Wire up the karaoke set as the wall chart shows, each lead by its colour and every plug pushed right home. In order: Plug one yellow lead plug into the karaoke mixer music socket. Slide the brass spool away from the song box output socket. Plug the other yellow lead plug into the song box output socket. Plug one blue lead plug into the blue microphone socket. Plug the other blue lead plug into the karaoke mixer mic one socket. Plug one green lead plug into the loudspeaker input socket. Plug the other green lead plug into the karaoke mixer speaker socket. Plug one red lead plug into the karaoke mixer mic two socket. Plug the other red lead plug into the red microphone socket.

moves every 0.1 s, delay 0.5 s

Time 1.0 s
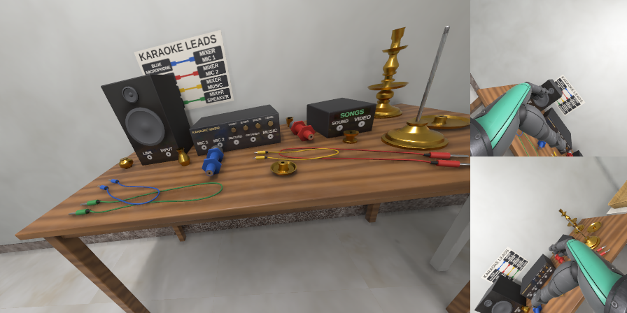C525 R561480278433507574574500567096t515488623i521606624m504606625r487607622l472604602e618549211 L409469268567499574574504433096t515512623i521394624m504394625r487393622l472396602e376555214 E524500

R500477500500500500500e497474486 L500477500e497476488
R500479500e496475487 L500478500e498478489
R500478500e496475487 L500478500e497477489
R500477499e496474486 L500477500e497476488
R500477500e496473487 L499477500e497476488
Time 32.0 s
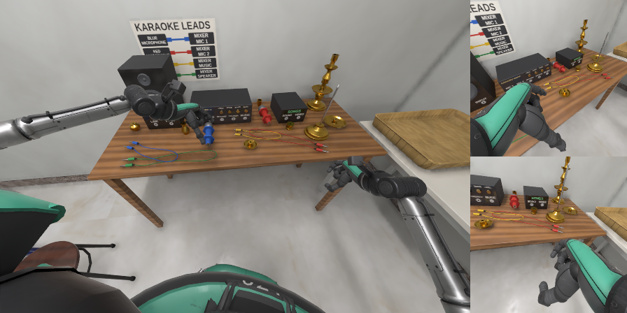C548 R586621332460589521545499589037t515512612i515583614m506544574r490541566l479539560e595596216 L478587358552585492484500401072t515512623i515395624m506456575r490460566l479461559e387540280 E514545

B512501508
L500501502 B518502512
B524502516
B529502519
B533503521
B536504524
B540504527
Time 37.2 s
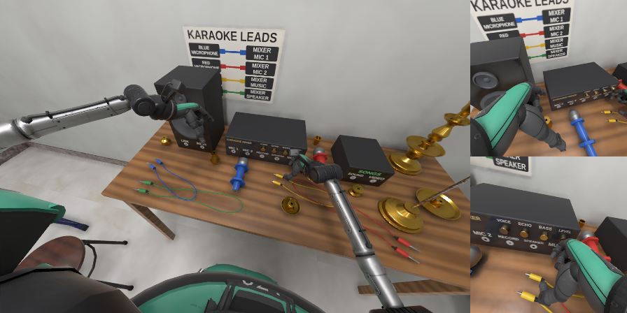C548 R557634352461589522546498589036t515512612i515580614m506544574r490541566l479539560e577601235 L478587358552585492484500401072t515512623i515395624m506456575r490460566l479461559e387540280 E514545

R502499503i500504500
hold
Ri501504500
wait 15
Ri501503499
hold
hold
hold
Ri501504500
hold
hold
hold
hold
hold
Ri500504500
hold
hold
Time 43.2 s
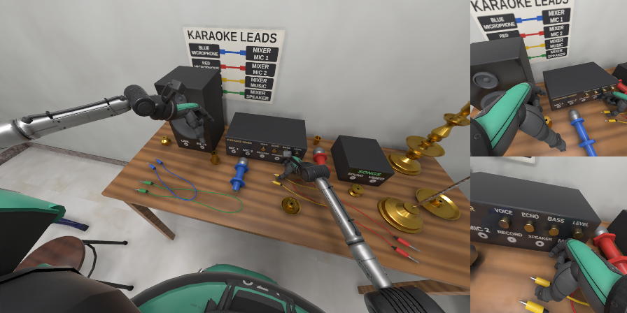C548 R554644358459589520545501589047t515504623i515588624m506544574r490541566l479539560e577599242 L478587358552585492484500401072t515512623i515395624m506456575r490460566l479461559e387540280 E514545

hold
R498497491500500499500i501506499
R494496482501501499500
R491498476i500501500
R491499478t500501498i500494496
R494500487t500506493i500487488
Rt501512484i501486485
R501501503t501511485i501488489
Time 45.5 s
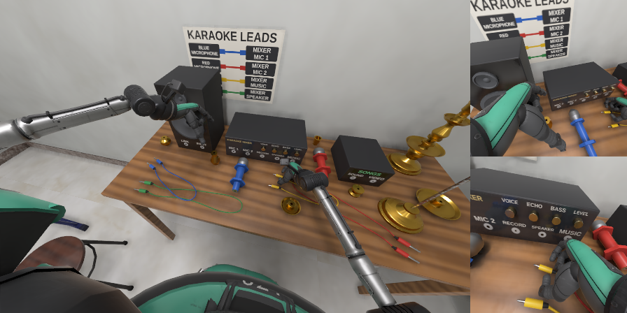C548 R552646352459589521546500589018t516524606i517570607m506543574r490541566l479539560e576601236 L478587358552585492484500401072t515512623i515395624m506456575r490460566l479461559e387540280 E514545

R498504498t501505500i500495500
R498503498500499499500i501495500
Ri500495500
R500500500500500500500i500495500
Rt500501500i500495500
R500500500t500502500i501495500
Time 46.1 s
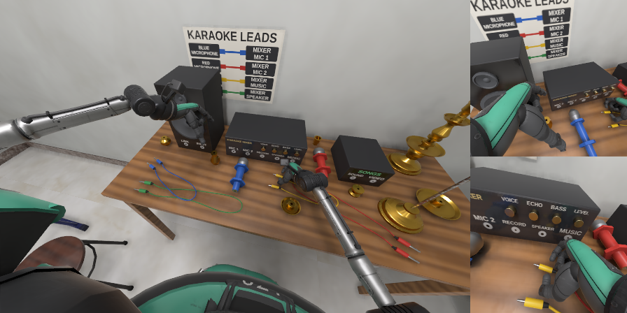C548 R552647352459589521546500589016t517526606i517568608m506544574r490541566l478539560e576601236 L478587358552585492484500401072t515512623i515395624m506456575r490460566l479461559e387540280 E514545

Rt500503500i501495500
Rt500504500i501495500
Rt500504500i500495500
Rt500504500i500495500
Rt500499500i500499500
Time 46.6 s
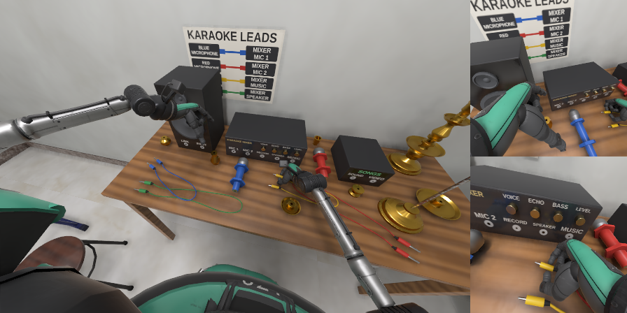C548 R551647351460589520545500589007t517530606i518560608m506544574r490541566l478539560e576602235 L478587358552585492484500401072t515512623i515395624m506456575r490459566l479461559e387540280 E514545

Rt501503498i501496497m500500499r500500499l500500499
Rt501507496i502492495m500500497r500500497l501500497
Rt501510495i502491494
Rm500500497r500500497l501501497
Rt500511494i501489493m500500497r500500497l501500498
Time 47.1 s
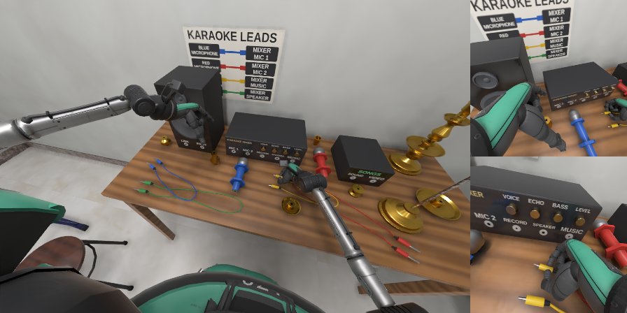C548 R551647351460589520545500589001t517534607i518556609m506544574r490541566l478539560e576602235 L478587358552585492484500401072t515512623i515395624m506456575r490460566l479461559e387540280 E514545

Rt501509495i501490494m500500497l500500498
Rt500506497i498493496m500500497r499500497l500500498
Ri497493496m500500497l500500498
R501497500m500500497r500501497l500501498 L502499498t500496501i500509502
R501488500499502500500m500500497l500501498 L506495492t500491502i500515502
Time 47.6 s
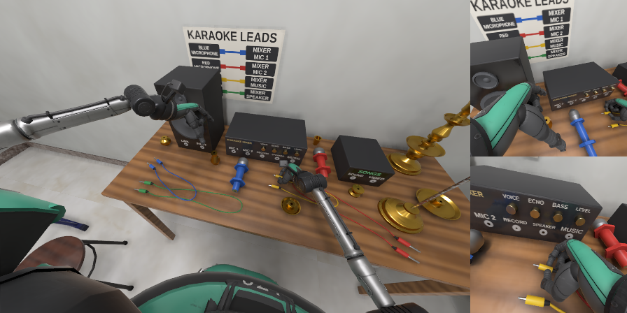C548 R551647351460589520545500589001t518534606i521555608m506544570r491541562l479540556e576602235 L478587358552585492484500401072t515512623i515395624m506456575r490459566l479461559e387540280 E514545

R500475500499505501500m500500497r500501498l500501498 L512491485t500489501i500516497
R500463499498509502500m500501498 L521488479t500488500i500511492
R501457497496513502500m500501498r499501499l500501499e503498506 L528491482t500490496i500510485
R503459497495516503500t501508496i501491494e505496509 L533502501t500490490i501511486
R505464496495518504500t501509496i501490494r500501499e502496510 L534515522t500488483i501510491
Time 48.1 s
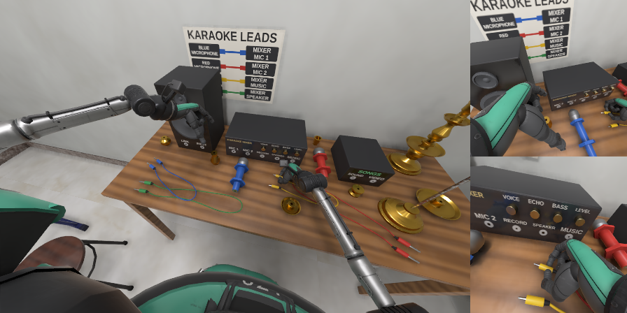C548 R552646351460589520546501589001t517534607i520556609m506544565r490541558l479541553e576602235 L479586357552585491484500401063t515508624i515403626m506456575r490459566l479461559e387540279 E514545

R505470496495518505500t501510495i501489493r500501499e502496510 L531523535t501490486i502510497
R505473496495518505500t502511494e500496511 L526525538t501489491i501506499
R505476495495519505500e500496512 L523525539t501490497i501505500
R504479494496519505500i499489493e502495513 L522525539t500497499i501504499m500500499r500500499
R504485494496519505500e505495512 L521526539t500504500i500501500
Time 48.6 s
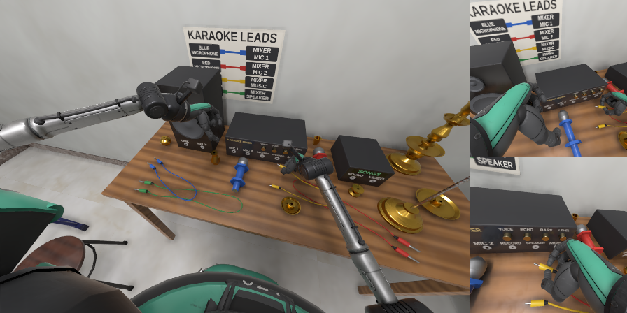C548 R553626350461589524565508575001t517534607i519556609m506545562r490542556l478542551e576601238 L493586355552585491483500401034t516489615i516424608m506456575r490459566l479461559e392544288 E514545

R505491494496519505500e505495510 L521526537t500499500i500501500
R505498494496519506500e500497506 L518524533
R505504494497518506500e501498503 L513522525t500497500m500500501
R504510494498518506500e501500500 L506519513t500498500i500501500
R504515494499519506500e496503497 L502515505t501492498i501508497m500500498r500500498l500500499
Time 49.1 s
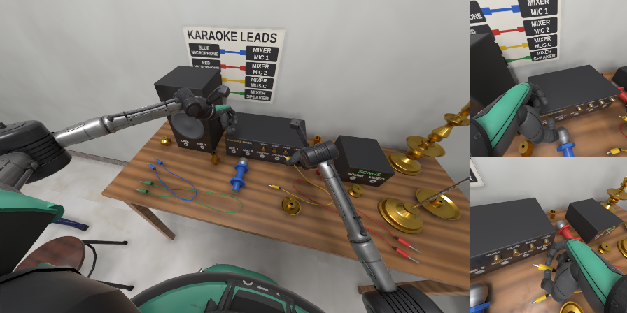C548 R555616348461587530583519552001t518534607i523555609m506545562r490543556l478542551e576599242 L504597373552585491483500401019t517478606i518432607m506456574r490459566l479461559e406551299 E514545

R505520494499519506500e495503495 L499509501t501497500i500499500m500501500r500500501l500501500
R504524494499518506500e499502495 Lm500500501r500500501
R505526495499518506500e498502495 Lt500502501m500500501
R505526495500518506500e499502496
R504525497500517506500t503511494i498488492e499501498
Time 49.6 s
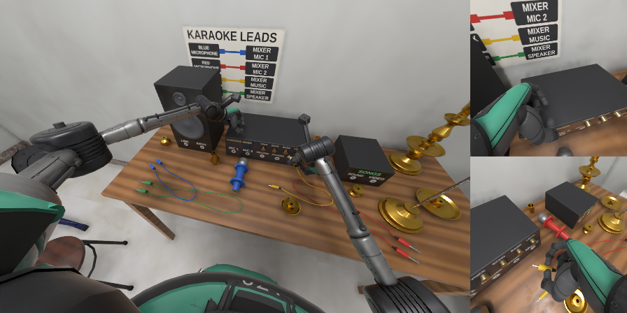C548 R557617345463585539593530521001t518534607i523555609m506545562r490543556l478542551e577598244 L511608385552585491483500401016t517476606i518433608m506456574r490460566l479461559e420556306 E514545

R503524500500515505500e499501500
R502520504500510504500e501498504
R502514506500506502500i502489493e505496505
R502507504500503501500e505497504
hold
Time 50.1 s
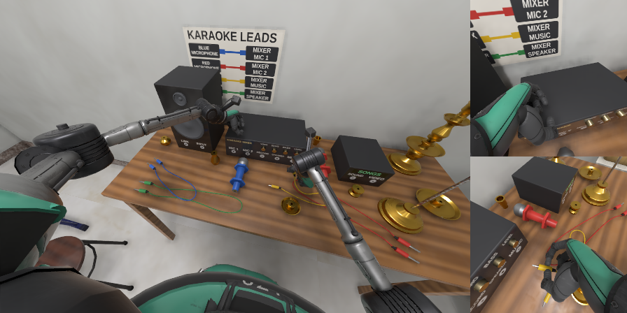C548 R560629343469581549591541491001t518534607i523555609m506545562r490543556l478542551e576599242 L511610385552585492484500401014t517473606i518432608m506457574r490460566l478461559e421557306 E514545

hold
hold
R500500500
hold
R501501502500499500500
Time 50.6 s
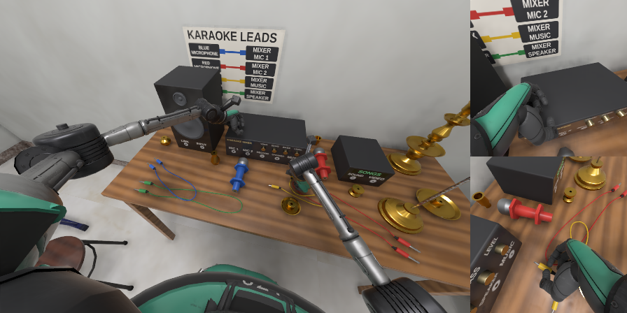C548 R561637345472580553586545478002t520533608i519555609m506545562r490543556l478542551e577598244 L511610385552585492484500401015t517474606i518432608m506457574r490460566l478461559e421557306 E514545

R503502508500497500500
R505504515499495500500
R507505522498493501500
R507504523498493501500
R505502519e503490516
R503500512e505491512
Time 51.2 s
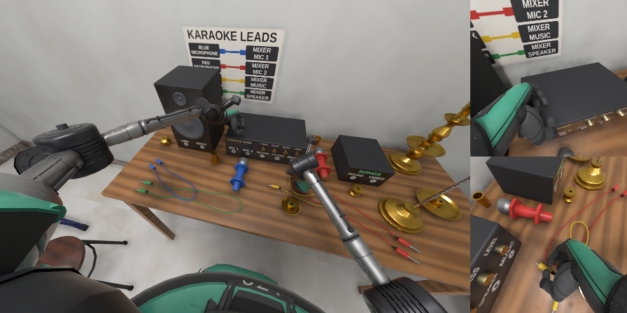C548 R561637345471580553587545479002t520533608i519555609m506545562r490543556l478542551e577598245 L511610385552585492484500401015t517474606i518432608m506457574r490460566l478461559e421557306 E514545

R503499506t499512493i502490494e507493507
Re506496503
hold
hold
hold
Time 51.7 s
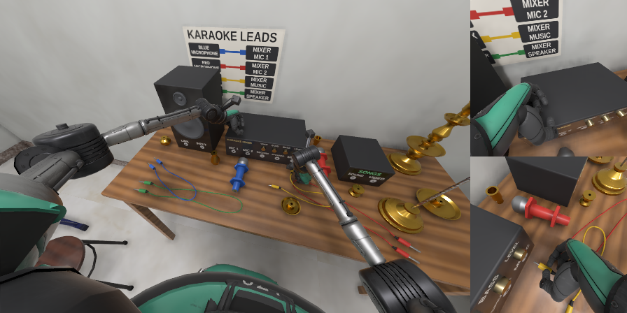C548 R564640355466581548588546486002t520533608i519555609m506545562r490543556l478542551e578593253 L511610385552585492484500401015t517474606i518432608m506457574r490460566l478461559e421557306 E514545

R500500500
R501500502499500500500
R502499504498500500500
R502499505
R501499505
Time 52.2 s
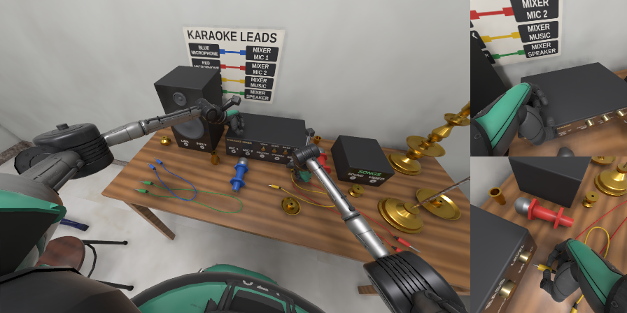C548 R564640356466580548588546486002t519533607i520555609m506545562r490543556l478542551e579593254 L511610385552585492484500401015t517474606i518432608m506457574r490460566l478461559e421557306 E514545

R501500504
R501499504
hold
hold
hold
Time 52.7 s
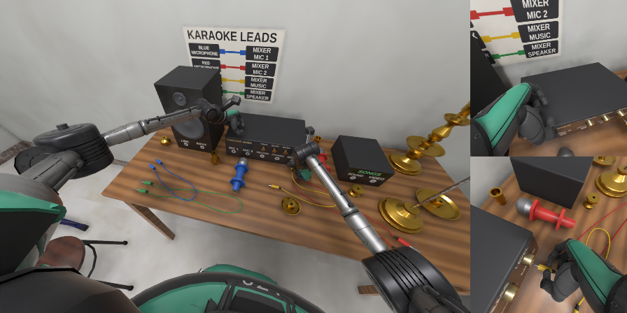C548 R565640358466581547588545485002t519533607i520555609m506545562r490543556l478542551e579591256 L511610385552585492484500401015t517474606i518432608m506457574r490460566l478461559e421557306 E514545

L508499499500499501500
L517498498500498503500
L528497497500498504500
L535497497500497505500
L541497496501496506500
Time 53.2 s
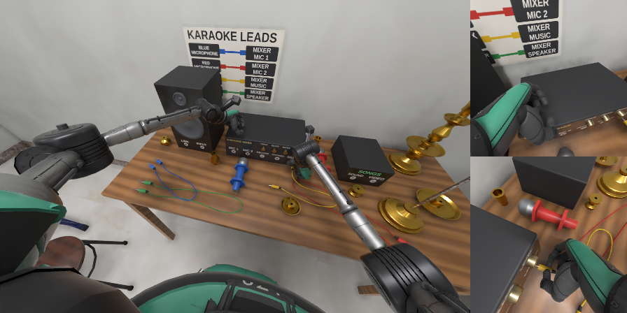C548 R565639359466581547588546485002t519533607i520555609m506545562r490543556l478542551e578591257 L511610385552585492484500401015t517474606i518432608m506457574r490460566l478461559e421557306 E514545

L544498495501496507500e539497510
L542501495501496506500i500501500e540496508
L537505495501497506500
L523511497501498504500
L509516499
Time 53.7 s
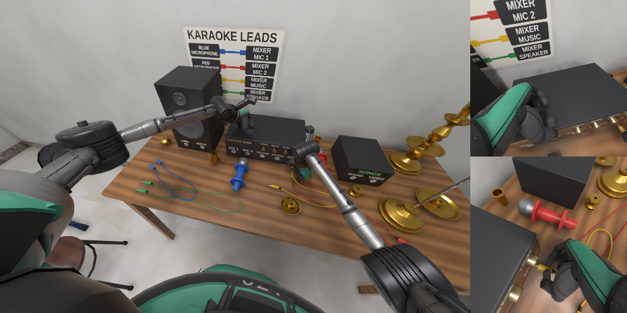C548 R565640359466581547588545485002t519533607i520555609m506545562r490543556l478542551e578591257 L525609384547588494488499401015t517474606i518432608m506457574r490460566l478461559e432557310 E514545

L500518500500499501500
R499500501 L499515499
R500500502 L500513500
R501499504 L500512500
R502499504 L500508500
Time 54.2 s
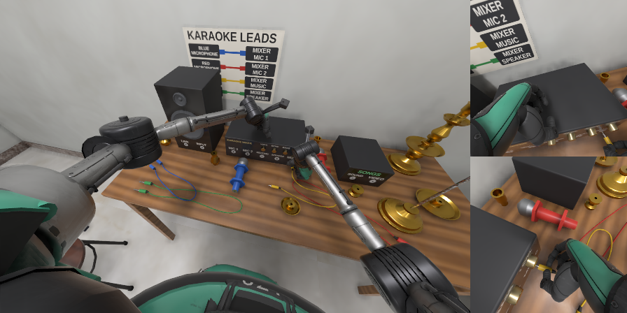C548 R565640359466581547588546485002t519533607i520555609m506545562r490543556l478542551e578591257 L539613382539592496492500400014t517474607i518433608m506457574r490460566l478461559e447557312 E514545

R502499505 L499508500
L500508500i499499501
R500500504 Lt499501501
hold
Lt499501502
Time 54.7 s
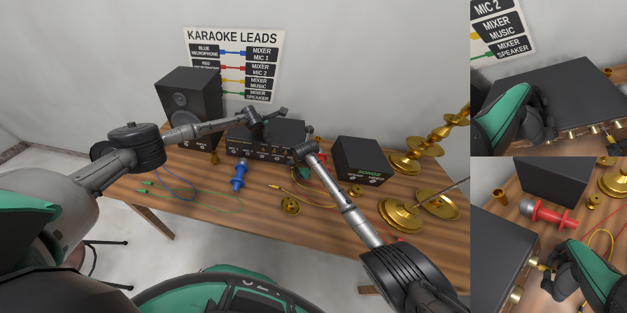C548 R565640360466581547588545485002t518534607i520555609m506545562r490543556l478542551e578591258 L540619383539592497493500400014t518473606i518433607m506457574r490460566l478461559e450560312 E514545

hold
Rt504515491i502486490m500500501 L499510500
R501500504t504521486i503480485r500500501 L499515500
R501501505t505523485i504479484 L499518500
R502501507i505479483 L499519500t498502503i499499502
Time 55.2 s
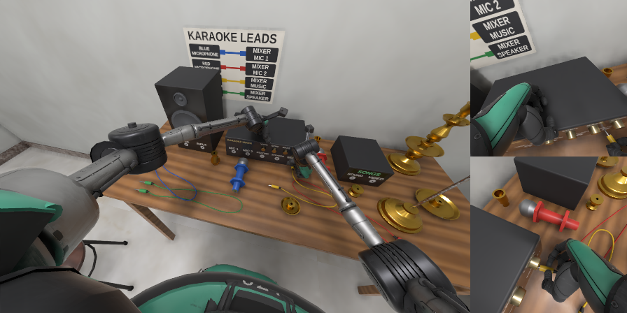C548 R566640361466581547588545485001t516534607i520555609m506545562r490543556l478542551e578590259 L540619383539592497492500400014t518473605i517433607m506457574r490460566l478461559e450560312 E514545

R502501509r500501499
R502501511
R502500512 Lt498503504
R502500511
R502500510
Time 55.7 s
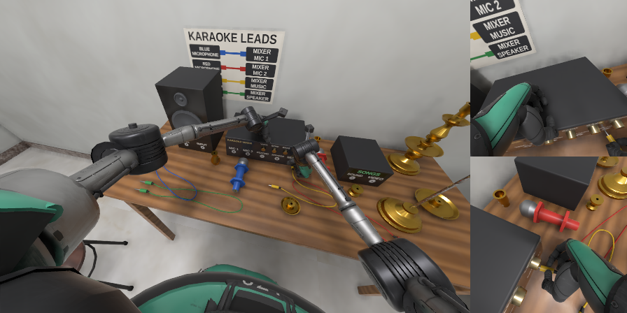C548 R566640362466581547588545485001t516534607i519555609m506545563r490543557l478542551e578590260 L540619384540592497492501400014t518473605i517432607m506457574r490460566l478461559e450561312 E514545

Rt505519488i504483488m500500499 Li499499503
Lt497503505
Rt505519488
Rt505520486i504483486
R501502503t505519488i504484488 Lt497503504i499497502
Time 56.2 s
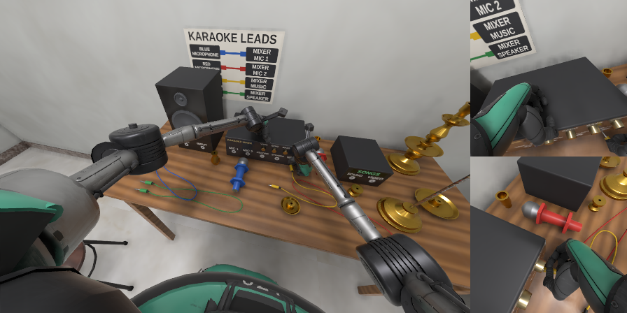C548 R567639365466581548588545486000t516540604i520549605m506545563r490543556l478542551e577589262 L540619384540592497492501400014t518473605i517433607m506457574r490460566l478461559e450561312 E514545

Ri504485488m500500501
Rt504516490i503487490m500501500
R501502502t503510494i502492494m500501498r500501498l500501498 L501502503500500500500t496504504
Rt503507496i501495496
Rt502503497i501498497m500501497r499501498
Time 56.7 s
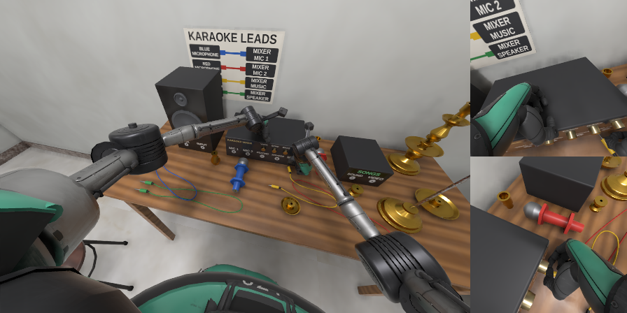C548 R567639365466581547588545485000t516540605i520549607m506545562r490543556l478542551e577588263 L540619384540592497492500400014t518473606i517433608m506457574r490460566l478461559e450561312 E514545

Rt502499499i501502500r499501498l500501499 Li500501499
Ri500502500m500499502r500499501l501499501 Lt499501502
R499496498t501498500i500503501m500498504l501498502 L500502500t499502501i500500498
R498488494t500493501i499508501m500497507r500499503l501499502 L500494500
R497479488t499486502i498516502m500500508r500498506l501499506 L500485500
R496471483t500486501i498518501m500500508r500498509l501498506 L500475499500500500500t501500499
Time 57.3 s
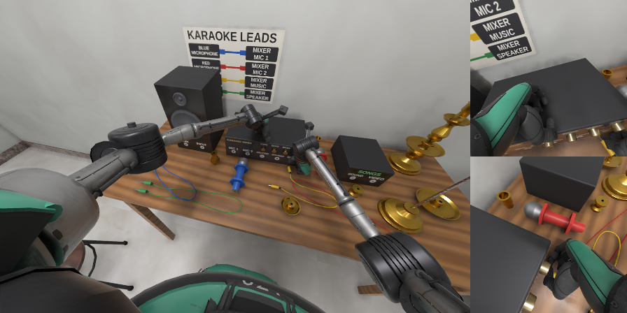C548 R567640364466581547588545485000t516540605i520550607m506546560r490544554l478543549e576588261 L540618383540592497492500400018t515476608i517430610m506457574r490460566l478461559e450560311 E514545

R495470482t500489502i498512500m500500506 L499474499t502498497
R496476486t500495500m500499505r500499504 L500479499
R497486491t500499499r500500502l500500502 L500487500
R499494497i499500500r500500502l500500502
Rt500501500i499499500
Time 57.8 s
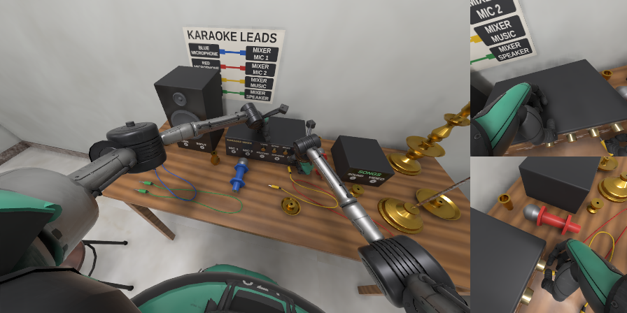C548 R566633361466581547588545485010t517529606i519563608m506544568r490542559l479541554e579590258 L540614383540592497492500400019t515477609i517431607m506457574r490460566l478461559e448558311 E514545

Rl500500501
hold
Rl500499501
hold
L500501499
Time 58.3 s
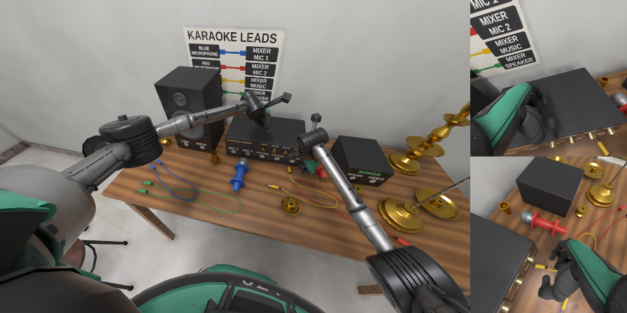C548 R564625356466581547588545485020t517523606i517571608m506543574r490540565l479540558e580591256 L540607383540592497492500400017t517476606i517431607m506457574r490460566l478461559e447556313 E514545

hold
hold
hold
R500500499500499497500t500501499i500498499 L493499493
R500500498499498494500t500504499i500496499m500500499r500500498l501501499 L485499486e476499498
R500500496499496491500t500501500i500499500m500501500r500499500l501500500 L474498478e464499496
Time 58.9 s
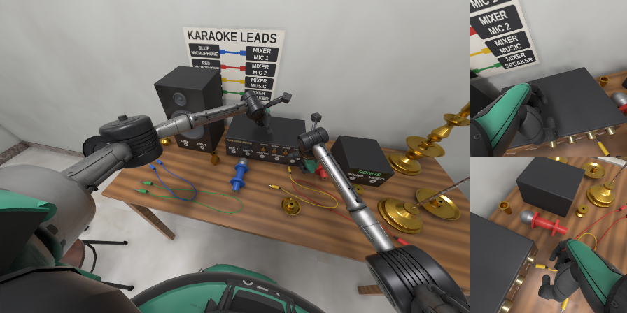C548 R564625356466581547588545485019t517523607i517571608m506543574r490540566l478539560e580591256 L540607383540592497492500400017t517476606i517431607m506457574r490460566l478461559e447557312 E514545

R500500496499495488500 L468497473e457499493
R499503496500494486500m500500501r500500501 L463497468
R499506497501494485500 L461497465
R499510497501494485500 L460497465
R499512498501494485500e502499500 L460497465
R498512499501495486500 L464497468
